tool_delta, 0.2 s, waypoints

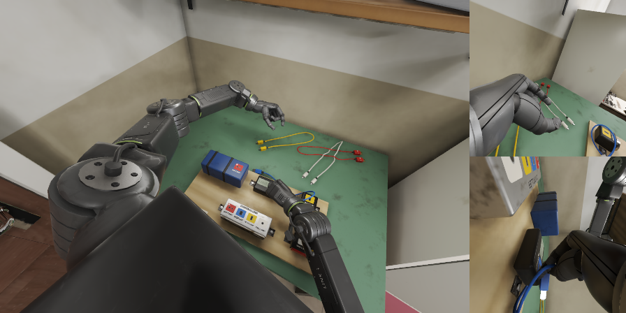R 145 578 291, 19 70 69, -83 -27 49, 0, tips 7 48 97, 18 22 95, 5 40 55, -8 36 47, -18 35 43. L 160 456 485, 40 50 -77, -91 9 -42, 15, tips 13 -20 105, 13 -59 105, 5 -36 62, -8 -34 55, -18 -33 49. Base. Head 40 53. Camera 636, 0 80 60, 100 0 0

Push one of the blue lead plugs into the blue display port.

R502498506500501501500t507506498i501496497m500499499r500499501l500500500 L500500500500500500501t500501500i500500500m500500500r500500499l500500500 B500500500
